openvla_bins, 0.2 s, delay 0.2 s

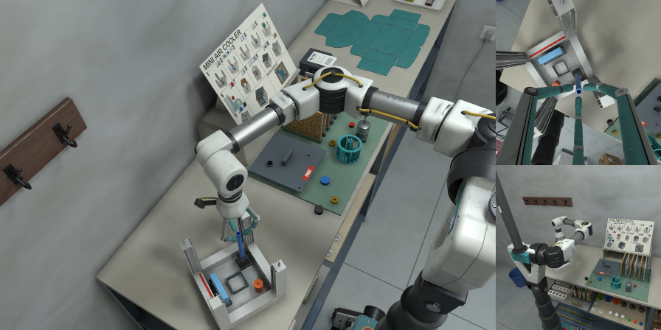R -28 193 1153, 7 61 79, 46 -73 51, 23, tips 0 -18 199, 16 9 200, -15 9 200. Base. Camera 1217, -7 -63 -78

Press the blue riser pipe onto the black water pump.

128 128 128 127 128 128 34 128 128 128 128 128 128 128 128 128 128 128 128
